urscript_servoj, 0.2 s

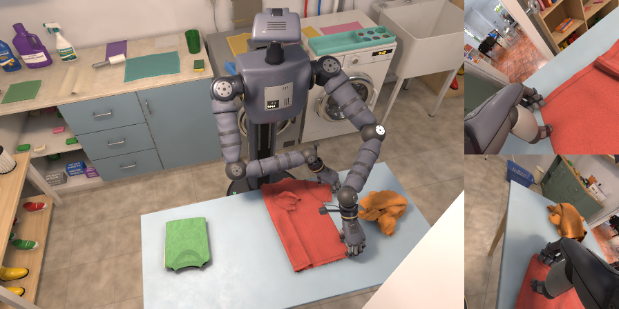R joints 45 6 -85 99 26 -64 34, 368 168 19, 0 0 -100, 52 85 0, 38, tips 15 21 124, 21 73 125, 4 73 125, -13 73 122, -28 75 110. L joints 59 24 -78 72 32 -57 59, 663 113 19, 0 0 -100, -100 1 0, 37, tips 14 -21 124, 21 -73 125, 4 -73 125, -13 -74 122, -28 -76 109. Torso joints 732. Base. Camera 1116 -384 1237, -65 11 -75, 23 97 -6
servoj([0.7828, 0.1002, -1.4862, 1.7216, 0.4478, -1.1126, 0.5913]) # right
rq_move(155) # right
set_thumb([0.015, 0.021, 0.124]) # right
set_index([0.021, 0.073, 0.125]) # right
set_middle([0.004, 0.073, 0.125]) # right
set_ring([-0.013, 0.073, 0.122]) # right
set_little([-0.028, 0.075, 0.110]) # right
servoj([1.0324, 0.4159, -1.3652, 1.2481, 0.5632, -0.9868, 1.0217]) # left
rq_move(156) # left
set_thumb([0.014, -0.021, 0.124]) # left
set_index([0.021, -0.073, 0.125]) # left
set_middle([0.004, -0.073, 0.125]) # left
set_ring([-0.013, -0.074, 0.122]) # left
set_little([-0.028, -0.076, 0.109]) # left
set_torso([0.732])
set_base([0.000, 0.000, 0.0000])

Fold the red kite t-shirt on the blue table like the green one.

servoj([0.7768, 0.1003, -1.4889, 1.7123, 0.4420, -1.1022, 0.5894]) # right
set_thumb([0.015, 0.020, 0.124]) # right
set_little([-0.028, 0.075, 0.109]) # right
servoj([1.0277, 0.4126, -1.3656, 1.2401, 0.5583, -0.9797, 1.0228]) # left
rq_move(155) # left
set_thumb([0.015, -0.021, 0.124]) # left
set_index([0.021, -0.072, 0.125]) # left
set_little([-0.028, -0.075, 0.109]) # left
set_base([0.000, 0.000, -0.0001])
